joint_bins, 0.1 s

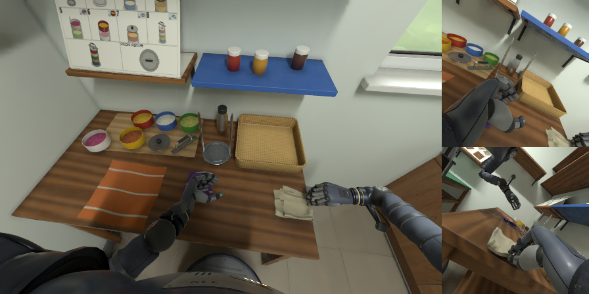R joints 26 50 -51 52 143 -86 -124, 417 -305 26, 0 61 -79, 0 79 61, 0, tips 15 36 125, 22 50 125, 4 53 126, -12 47 122, -27 49 110. L joints -26 28 -31 132 -28 -31 113, 372 59 155, 43 -80 -42, -88 -48 0, 41, tips 15 -19 125, 21 -74 126, 4 -75 126, -13 -75 122, -28 -77 110. Torso joints 791. Base. Head 8 52. Camera 124 10 695, 61 9 -79, 14 -99 0

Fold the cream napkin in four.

128 128 128 127 128 127 126 0 128 128 128 128 128 128 128 128 128 128 128 128 128 128 128 128 128 128 128 128 128 128 107 128 128 128 128 128 128 128 128 128 128 128 128 128 128 128 128 128 128 128 128 128
